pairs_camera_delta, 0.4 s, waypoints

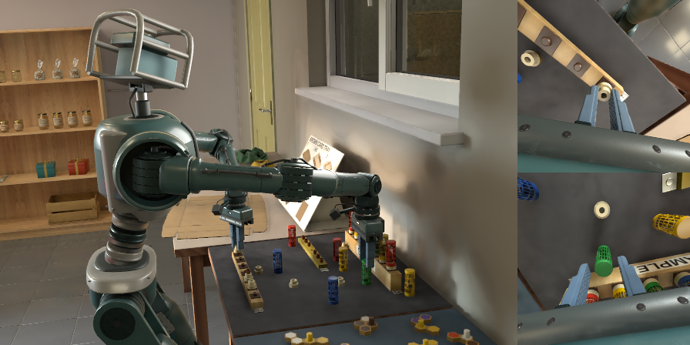R 292 235 1562, 4 97 23, -18 -22 96, 42. L -64 220 1770, 4 97 23, -63 -15 76, 17. Base. Camera 670, -5 -97 -23

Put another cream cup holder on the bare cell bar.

R: position x=+0 y=+7 z=+1 | L: position x=+0 y=+9 z=+2 grip=-5 | base forward=+0 left=+0 turn_left=+0.0
